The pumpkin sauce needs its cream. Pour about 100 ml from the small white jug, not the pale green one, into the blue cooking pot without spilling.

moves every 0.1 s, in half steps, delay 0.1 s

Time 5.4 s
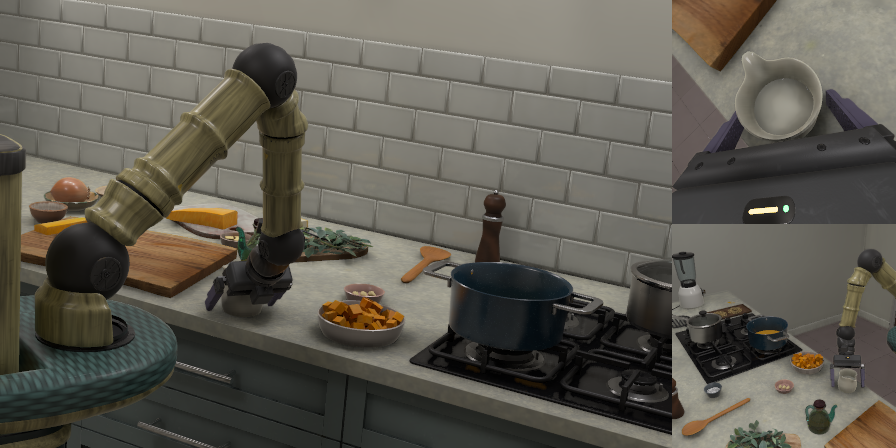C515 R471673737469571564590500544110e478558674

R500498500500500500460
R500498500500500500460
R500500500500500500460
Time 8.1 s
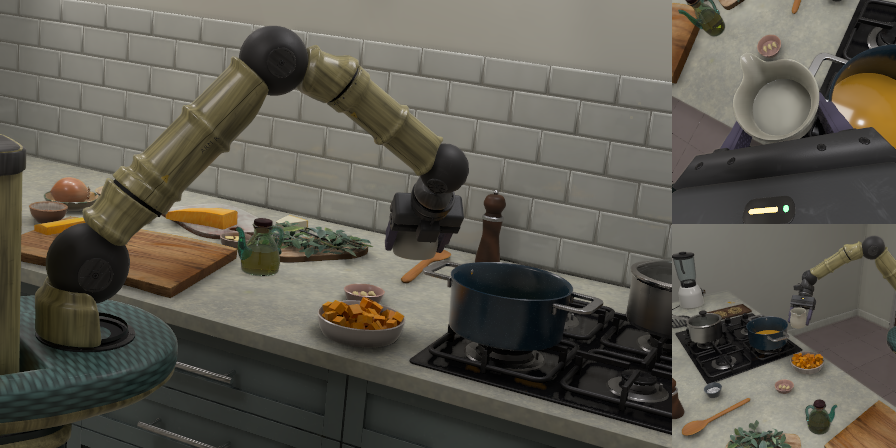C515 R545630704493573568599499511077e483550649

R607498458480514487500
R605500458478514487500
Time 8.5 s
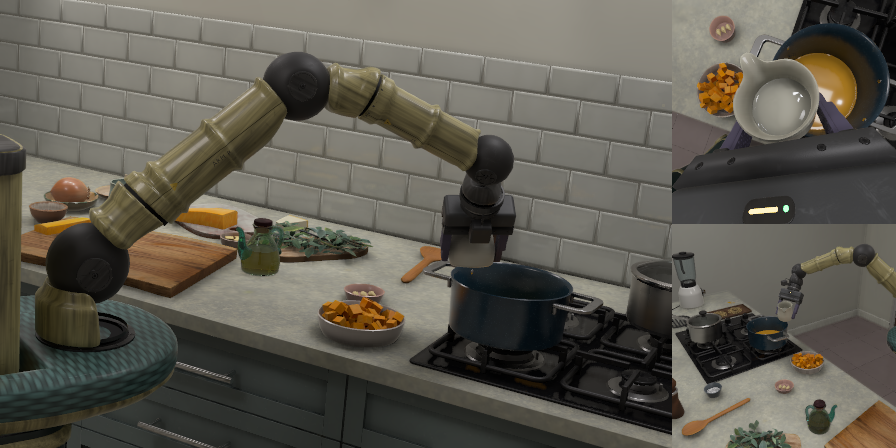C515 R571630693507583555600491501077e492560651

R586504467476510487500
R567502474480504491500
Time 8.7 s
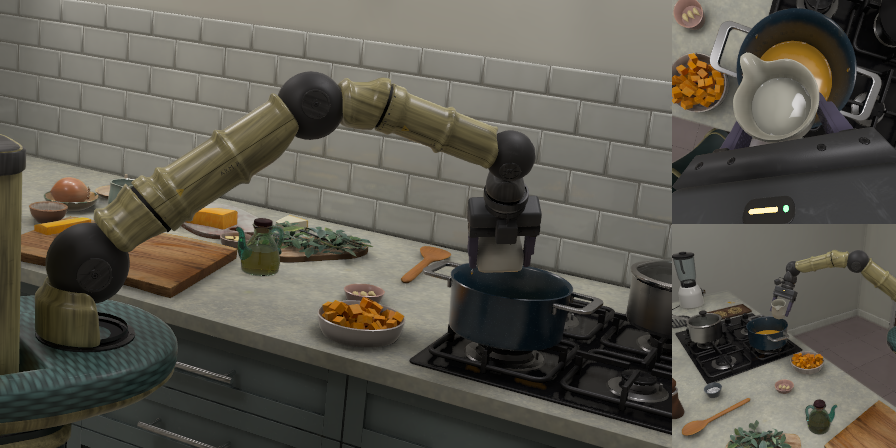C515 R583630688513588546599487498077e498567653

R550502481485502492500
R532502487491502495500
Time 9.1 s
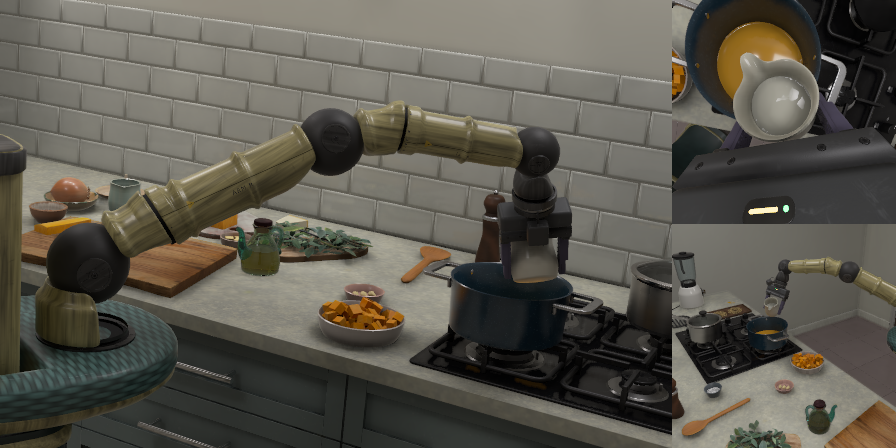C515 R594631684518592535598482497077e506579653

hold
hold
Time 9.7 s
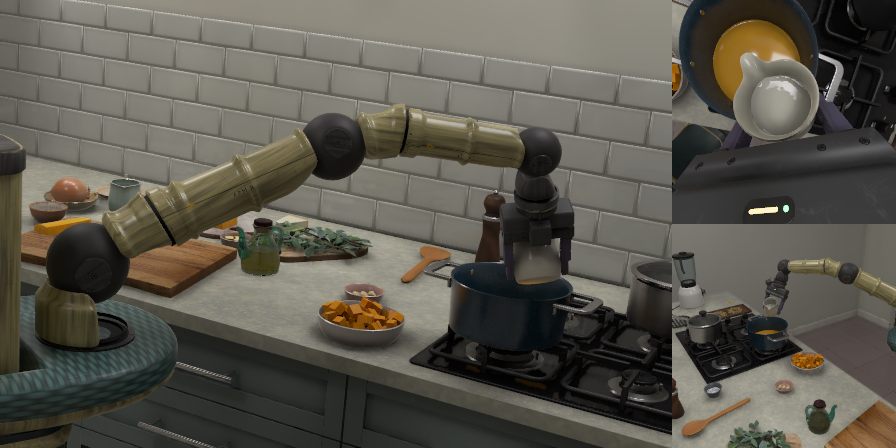C515 R595632683519592534598481497077e506580653

hold
hold
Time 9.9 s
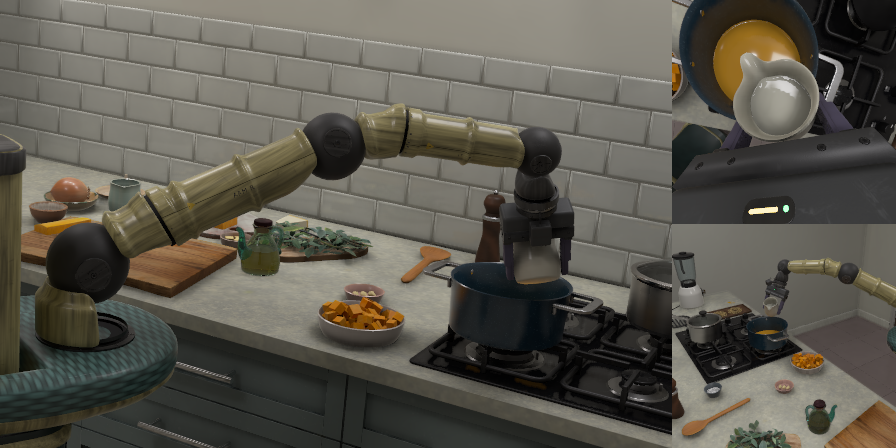C515 R595632683519592534598481497077e506579653

R500496498
hold
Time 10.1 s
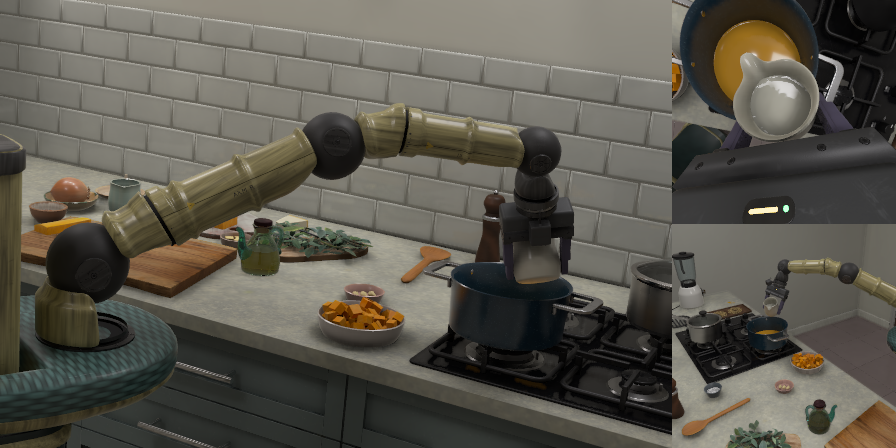C515 R595631684519592534598481497077e506579653

hold
hold
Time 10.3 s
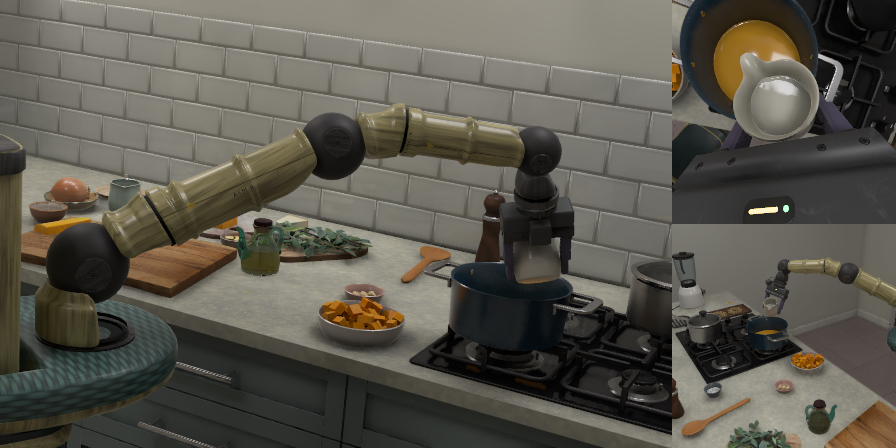C515 R595631683519592534598481497077e506579653

hold
hold
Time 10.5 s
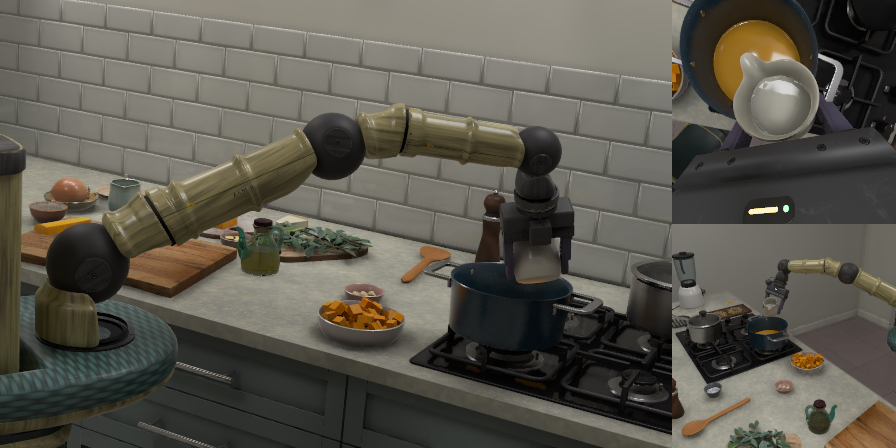C515 R595631683519592534598481497077e506579653

hold
hold
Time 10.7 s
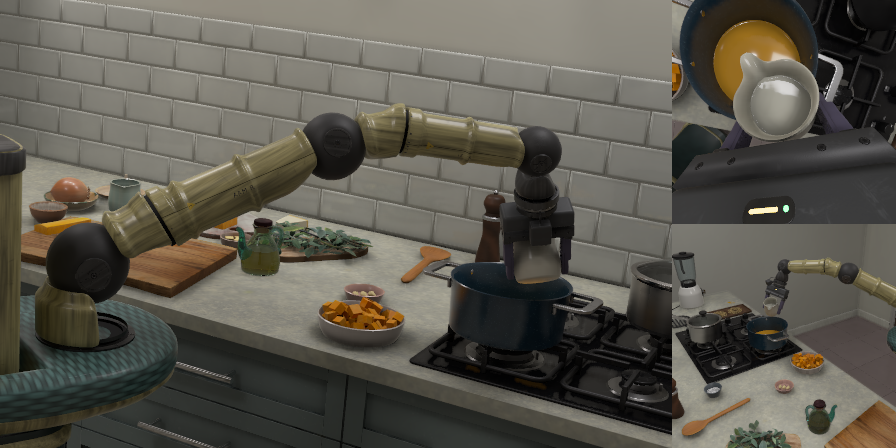C515 R595631683519592534598481497077e506579653

hold
R500498498496500499500
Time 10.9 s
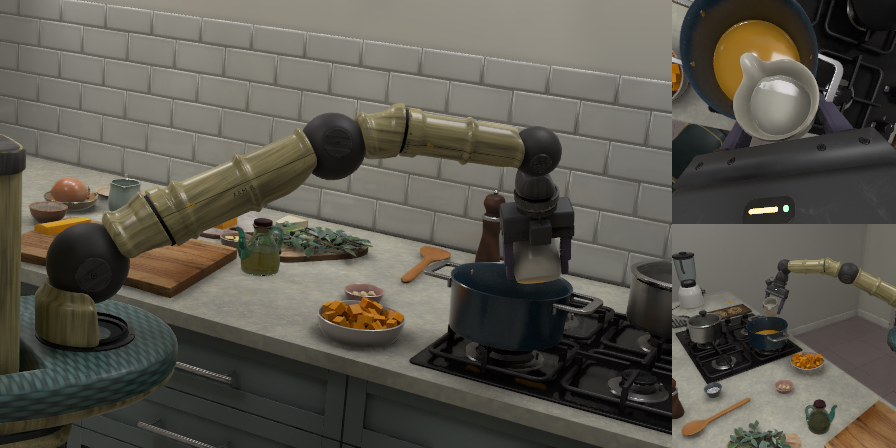C515 R595631683519592534598481497077e506579653

R500498498489500496500
R500498498483500492500
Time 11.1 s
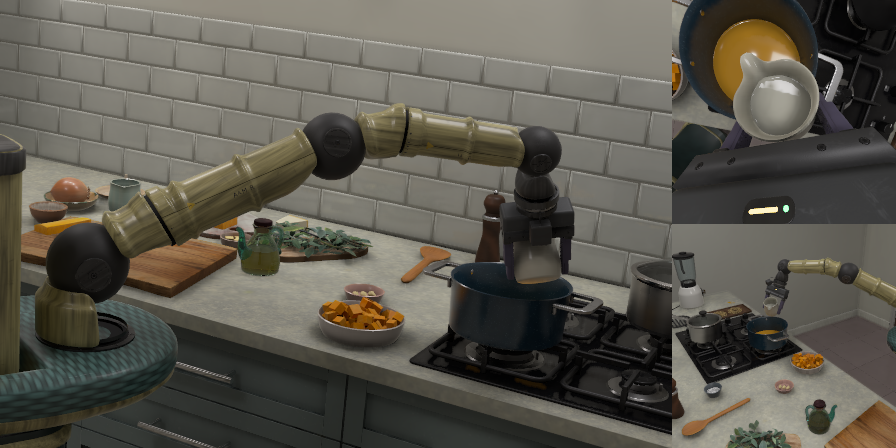C515 R595631683519592533598480498077e506580653

R499498496478500491500
R501498494474500490500
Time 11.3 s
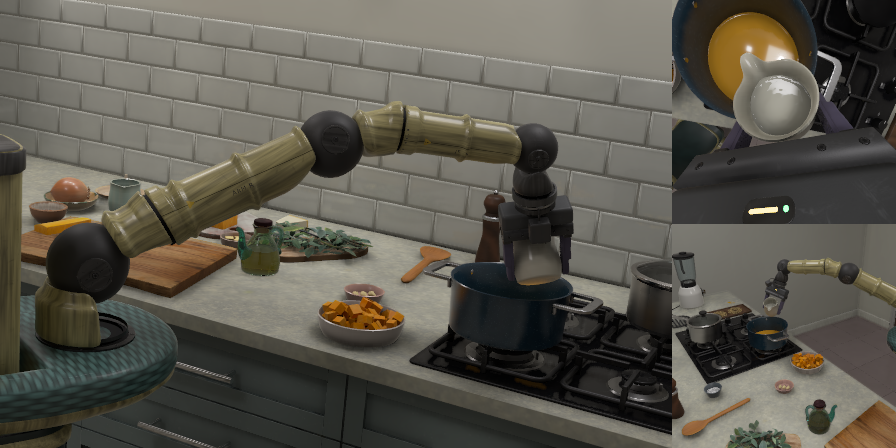C515 R595632683522594527598478499077e505579656

R501498496472500488500
R500496498472500488500
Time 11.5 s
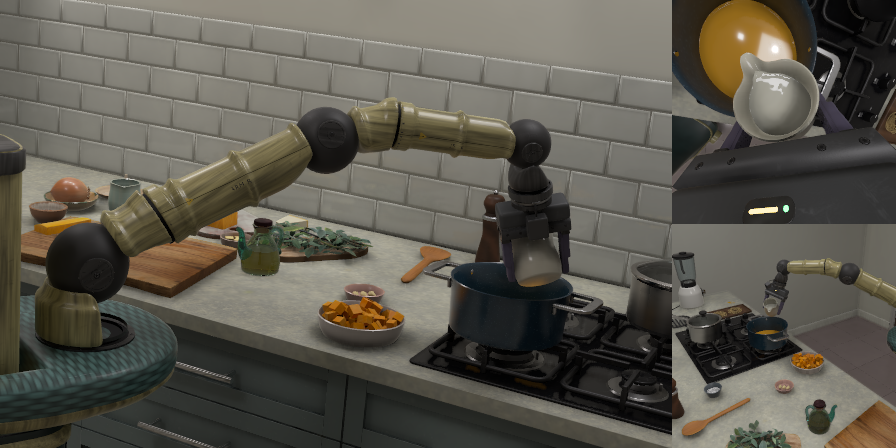C515 R595632682525595518597474501077e503578659

R498494498474500490500
R498496498481500493500
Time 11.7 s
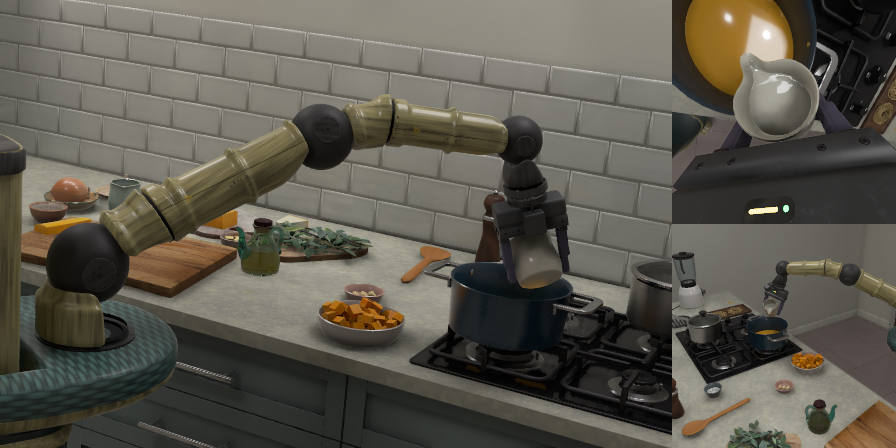C515 R595632682529595507595470504077e501578663

R500498498487500494500
R500498498491500495500
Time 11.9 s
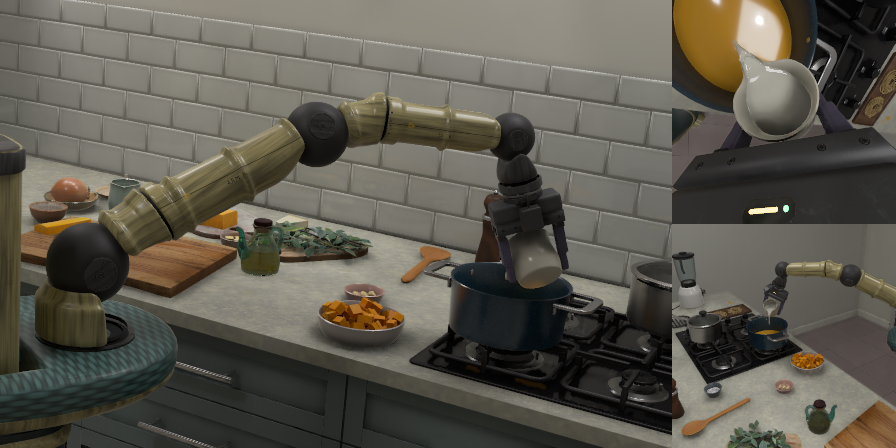C515 R595631682532595500595468507077e500578666

R498496500493500497500
R500496500493500497500
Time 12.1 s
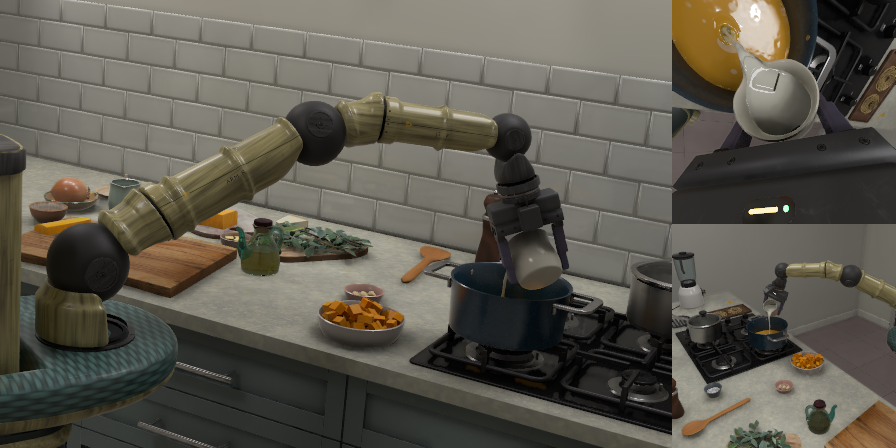C515 R595631682533594497594467508077e499578668

R500498500493502497500
R498498500494502499500
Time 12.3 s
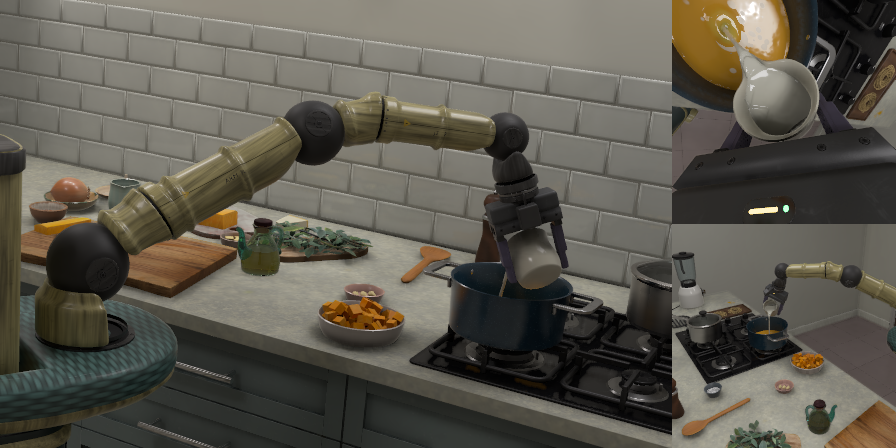C515 R595631682535594494594466509077e498578669

R498498502494500499500
R500498500493498497500
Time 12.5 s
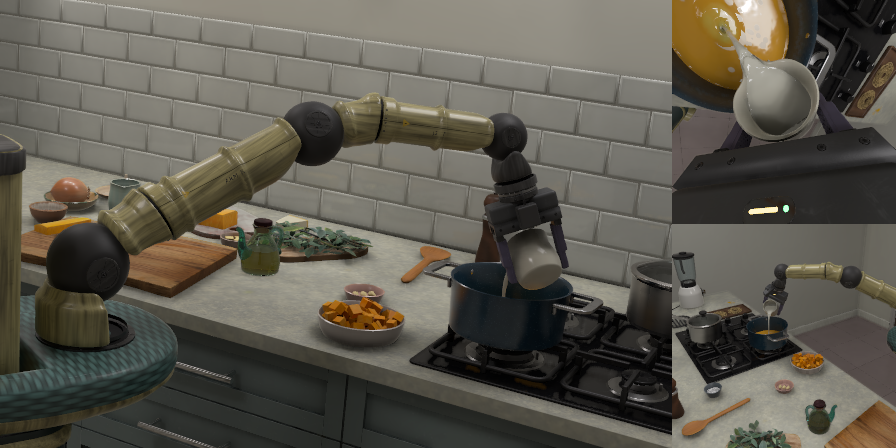C515 R595631682535593491594466509077e498579670

R500498500493500497500
R498496500493500497500
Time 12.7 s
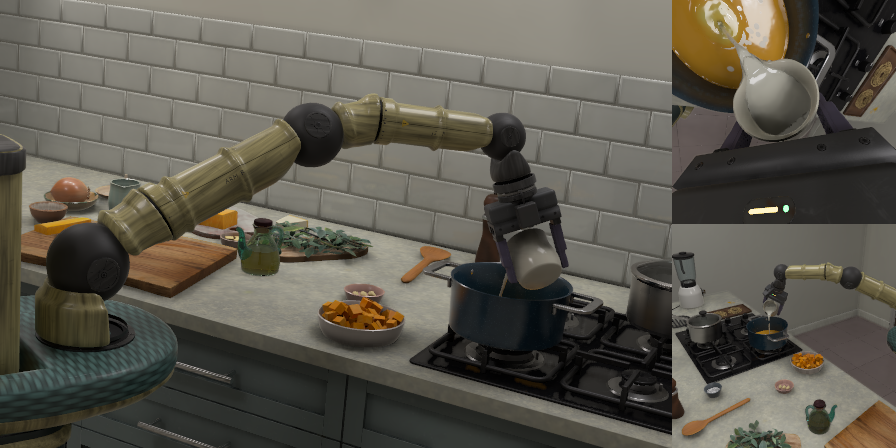C515 R596631682536593489593465511077e498579671

R498496500493500497500
R498496500493500497500
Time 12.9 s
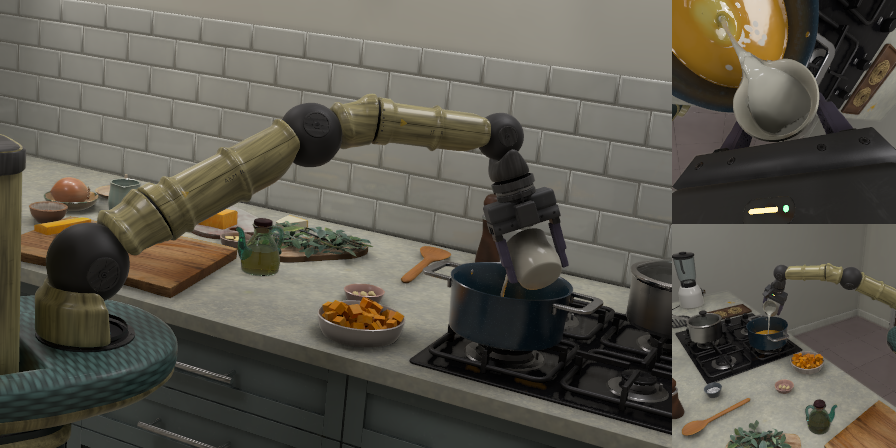C515 R595631682537592487593464511077e497579672

R498498500493500497500
R500498500493500497500
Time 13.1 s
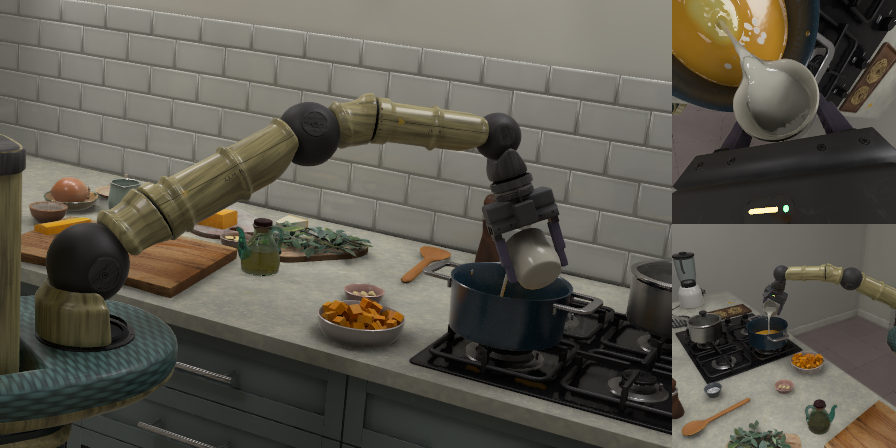C515 R595631682538591485592464512077e497579673

R500498500493500497500
R498498500493500497500
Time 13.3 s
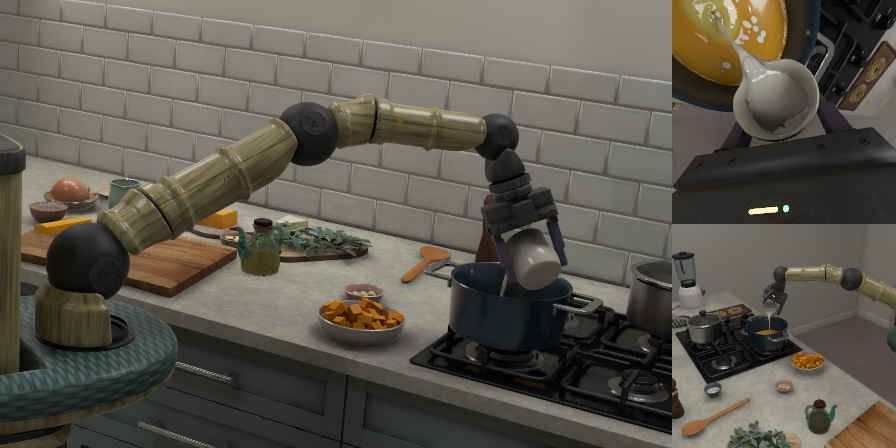C515 R595631682539590482592463513077e496580674

R498496500493500497500
R498496500493500497500
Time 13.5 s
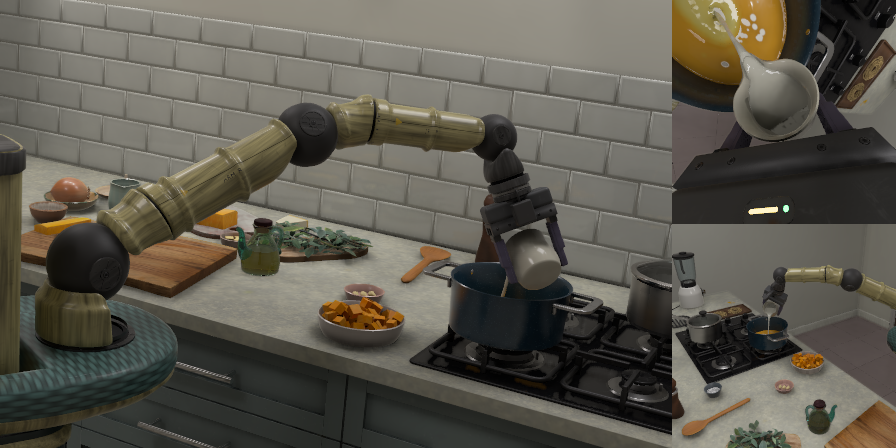C515 R595631682540589480592462514077e496580675

R498496500493500497500
R498496502492500497500
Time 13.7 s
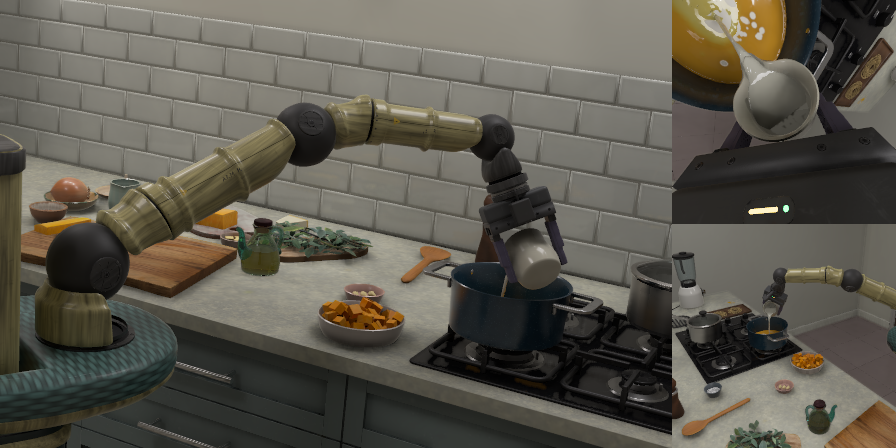C515 R595631682541588477591462515077e495580676

R498496502492500497500
R498496500493500497500
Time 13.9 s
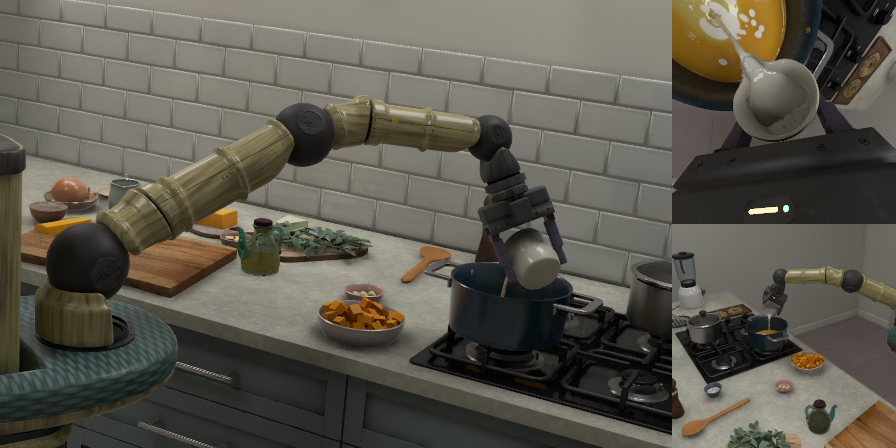C515 R595631682542587475591461516077e495581677

R498496500493500497500
R498494502492500497500
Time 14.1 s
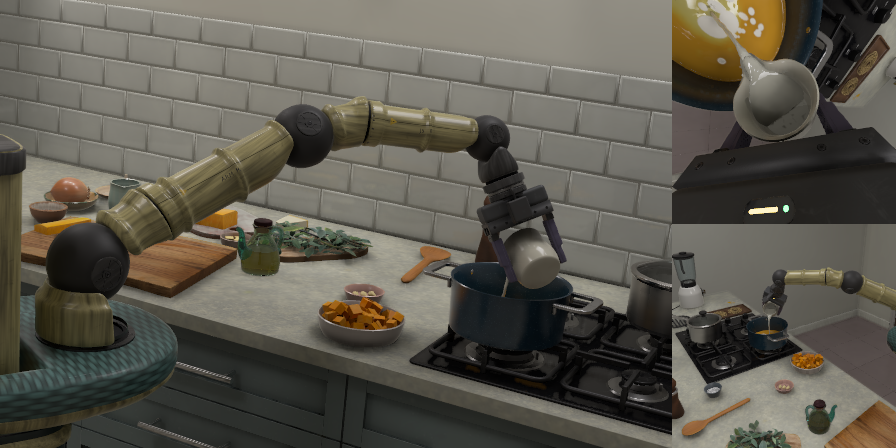C515 R595631682543586472590461517077e494581678

R498496502492500497500
R498496500491500495500
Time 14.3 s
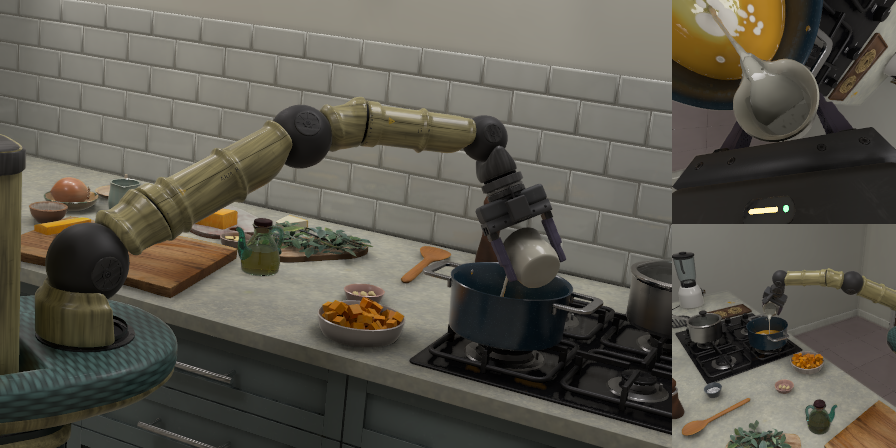C515 R595630683544585470590461519077e494582679

R498494500491500495500
R498492502492500497500
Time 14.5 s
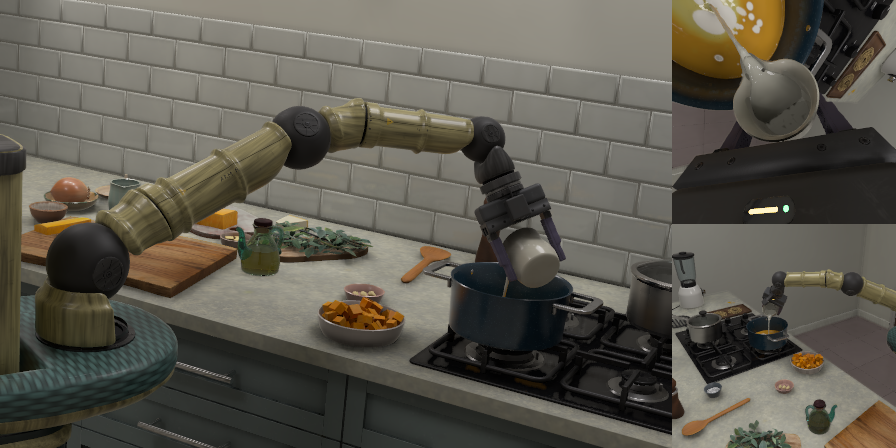C515 R595630683545583467589460520077e493582681

R499492504492500497500
R498494502492500497500
